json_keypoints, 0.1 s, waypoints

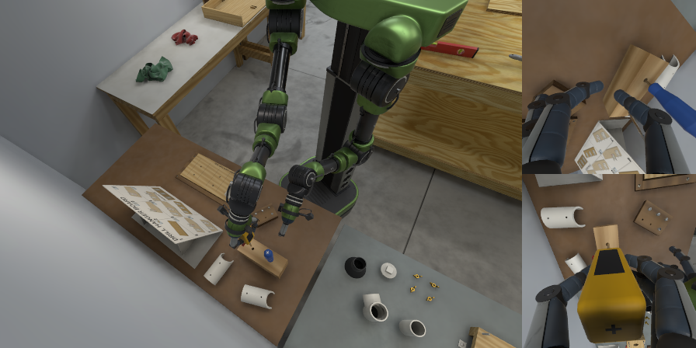R 639 272 1085, 0 0 -100, -93 -37 0, 35, tips 0 -25 144, 12 27 146, -12 27 146. L 512 298 970, 41 7 -91, 69 63 36, 51, tips 0 16 146, 12 -16 147, -12 -89 139. Base. Camera 660 562 1907, -21 -47 -86, -82 56 -11
{"right": {"points": [639.6, 272.0, 1205.3, 664.9, 282.1, 1085.2, 613.6, 261.8, 1085.4], "thumb": [0.0, -25.1, 144.2], "index": [11.5, 27.3, 146.3], "middle": [-11.5, 27.2, 146.4]}, "left": {"points": [461.7, 290.1, 1078.5, 536.1, 320.7, 982.5, 486.9, 276.1, 956.7], "thumb": [0.0, 15.8, 145.6], "index": [11.5, -16.1, 146.9], "middle": [-11.5, -89.0, 138.8]}, "base": [0.0, 0.0, 0.000]}

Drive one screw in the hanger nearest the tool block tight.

{"right": {"points": [600.9, 167.6, 1223.2, 620.7, 171.5, 1103.1, 580.7, 163.6, 1103.2], "thumb": [0.0, 6.2, 129.1], "index": [11.5, -1.6, 135.3], "middle": [-11.5, -2.6, 135.5]}, "left": {"points": [461.3, 289.3, 1078.8, 535.8, 320.2, 983.0, 486.3, 275.3, 956.9], "thumb": [0.0, 16.5, 145.6], "index": [11.5, -16.2, 146.8], "middle": [-11.5, -89.3, 138.7]}, "base": [0.2, 0.1, 0.000]}
